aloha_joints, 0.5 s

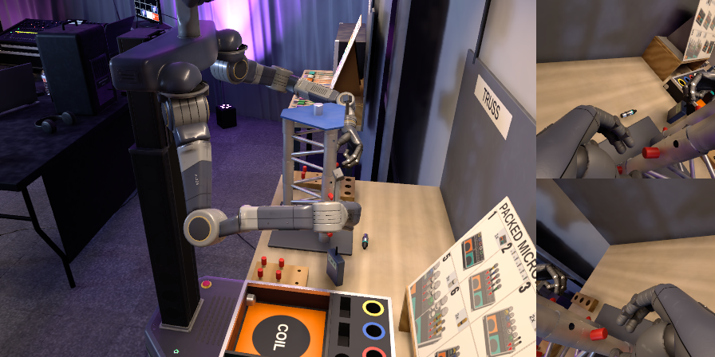R joints 55 38 -54 77 89 -86 12, 474 -152 187, -44 80 -41, 89 34 -28, 27, tips 15 26 124, 24 68 125, 6 67 125, -10 40 65, -22 39 58. L joints 59 68 -96 79 123 -59 6, 473 126 190, -50 -71 -51, -87 40 29, 27, tips 15 -26 124, 23 -68 125, 6 -68 125, -10 -41 64, -22 -39 58. Torso joints 609. Base. Camera 497 -1200 861, -17 85 -49, 98 19 -2
[1.029, 1.183, -1.667, 1.379, 2.150, -1.027, 0.104, 0.28, 0.015, -0.026, 0.124, 0.023, -0.068, 0.125, 0.006, -0.068, 0.125, -0.010, -0.041, 0.064, -0.022, -0.039, 0.058, 0.968, 0.659, -0.947, 1.340, 1.558, -1.498, 0.213, 0.28, 0.015, 0.026, 0.124, 0.024, 0.068, 0.125, 0.006, 0.067, 0.125, -0.010, 0.040, 0.065, -0.022, 0.039, 0.058, 0.609, 0.000, 0.000, 0.000]

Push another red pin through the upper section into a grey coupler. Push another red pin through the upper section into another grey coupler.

[1.090, 1.430, -1.855, 1.683, 1.834, -0.798, 0.461, 0.29, 0.015, -0.025, 0.124, 0.023, -0.067, 0.125, 0.006, -0.068, 0.125, -0.010, -0.040, 0.066, -0.021, -0.040, 0.059, 1.121, 0.657, -1.064, 1.609, 1.244, -1.537, 0.321, 0.28, 0.015, 0.025, 0.124, 0.024, 0.069, 0.125, 0.006, 0.068, 0.125, -0.010, 0.040, 0.066, -0.021, 0.040, 0.059, 0.609, 0.000, 0.000, 0.000]
